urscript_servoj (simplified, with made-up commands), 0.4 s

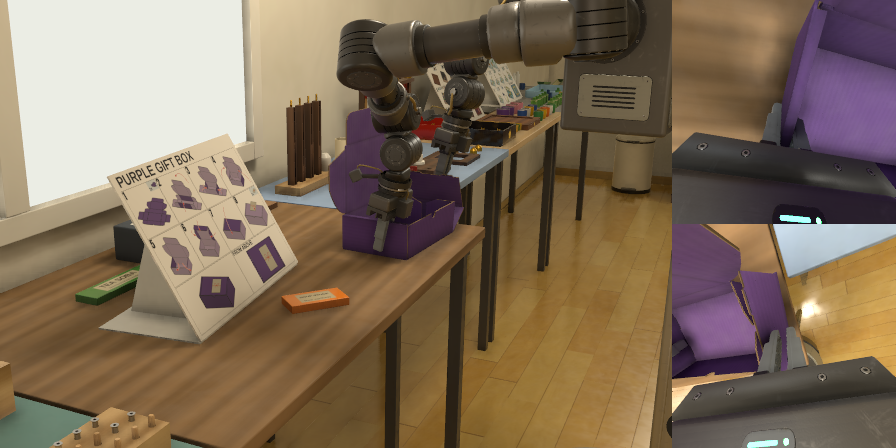R joints 94 30 -121 110 -52 -16 -13, 510 -190 110, 21 12 -97, -1 -99 -13, 9. L joints 84 11 -122 95 -56 -21 -8, 511 113 26, 21 0 -98, -1 -100 0, 9. Torso joints 767. Base. Camera -261 1598 546, 49 -83 -27, -86 -51 0
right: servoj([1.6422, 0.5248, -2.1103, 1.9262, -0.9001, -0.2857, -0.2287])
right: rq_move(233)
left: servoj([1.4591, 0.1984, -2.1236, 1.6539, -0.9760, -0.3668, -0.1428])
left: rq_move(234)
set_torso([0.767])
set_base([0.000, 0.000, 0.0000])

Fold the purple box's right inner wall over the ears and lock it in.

right: servoj([1.5254, 0.6544, -2.0317, 1.9146, -0.6477, -0.2405, -0.3990])
right: rq_move(140)
left: servoj([1.4551, 0.1955, -2.1245, 1.6454, -0.9733, -0.3636, -0.1465])
left: rq_move(240)
set_base([0.000, 0.000, -0.0002])
